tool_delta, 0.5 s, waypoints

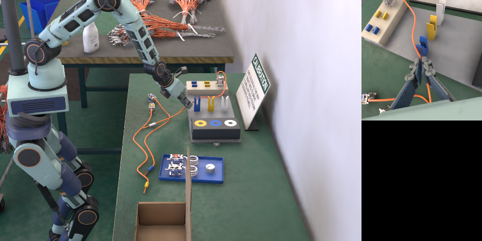R 45 1034 1892, 47 78 40, 64 1 -77, 4. Base. Camera 1887, 1 51 86, 100 -2 0

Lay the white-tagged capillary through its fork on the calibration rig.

R534562440489477527496 B500500500
